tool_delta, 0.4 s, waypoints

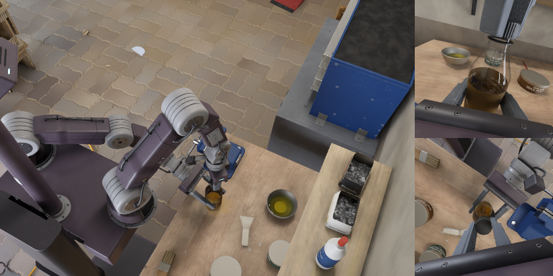R 44 1254 613, 0 100 0, -32 0 95, 32. L 57 1373 603, 79 34 -51, -54 0 -84, 63. Camera 1452, 1 84 54, 100 -1 0

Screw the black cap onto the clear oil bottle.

R500500500501501604490 L500499500501499500495
